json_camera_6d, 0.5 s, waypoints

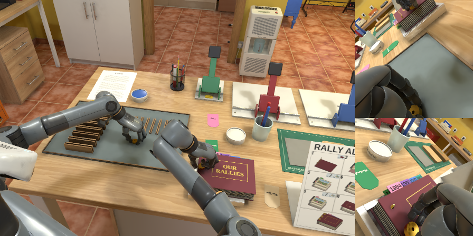R 88 172 993, -3 76 65, 98 -10 17, 30, tips 17 24 124, 26 70 125, 6 71 125, -13 41 62. L -187 99 1169, -4 75 66, -99 -10 5, 15, tips 17 -31 124, 25 -61 125, 6 -64 125, -13 -41 58. Base. Camera 870, 3 -76 -65
{"right": {"position": [0.088, 0.172, 0.993], "rotation": [-0.188, -0.641, 0.744, 0.982, -0.096, 0.165], "gripper": 0.030, "thumb": [0.017, 0.024, 0.124], "index": [0.026, 0.070, 0.125], "middle": [0.006, 0.071, 0.125], "ring": [-0.013, 0.041, 0.062]}, "left": {"position": [-0.187, 0.099, 1.169], "rotation": [-0.108, 0.657, -0.746, -0.993, -0.102, 0.054], "gripper": 0.015, "thumb": [0.017, -0.031, 0.124], "index": [0.025, -0.061, 0.125], "middle": [0.006, -0.064, 0.125], "ring": [-0.013, -0.041, 0.058]}, "base": [0.000, 0.000, 0.000]}

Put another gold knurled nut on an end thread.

{"right": {"position": [0.088, 0.174, 0.993], "rotation": [-0.892, -0.312, 0.326, 0.450, -0.563, 0.693], "gripper": 0.030, "thumb": [0.016, 0.024, 0.124], "index": [0.025, 0.070, 0.125], "middle": [0.006, 0.071, 0.125], "ring": [-0.013, 0.040, 0.067]}, "left": {"position": [-0.187, 0.100, 1.171], "rotation": [-0.108, 0.656, -0.747, -0.993, -0.104, 0.052], "gripper": 0.000, "thumb": [0.019, -0.048, 0.119], "index": [0.024, -0.054, 0.122], "middle": [0.006, -0.055, 0.121], "ring": [-0.013, -0.041, 0.057]}, "base": [0.000, 0.000, 0.000]}
